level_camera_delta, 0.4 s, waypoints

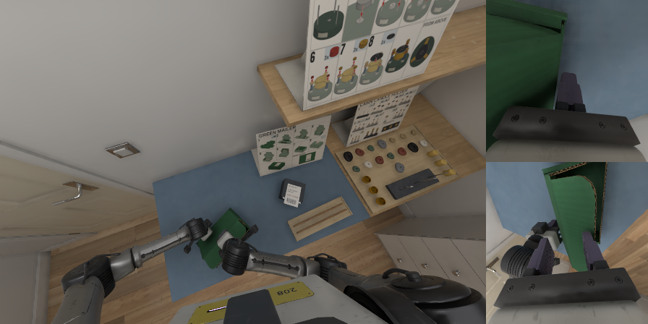R -60 726 -53, -22 95 21, 69 31 -65, 48. L -192 900 -18, 0 100 0, -72 0 69, 0. Base. Head -12 69. Camera 974, 0 93 36, 100 0 0

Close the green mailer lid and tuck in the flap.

R501506500505501505501 L499501500500500501501 B500500500
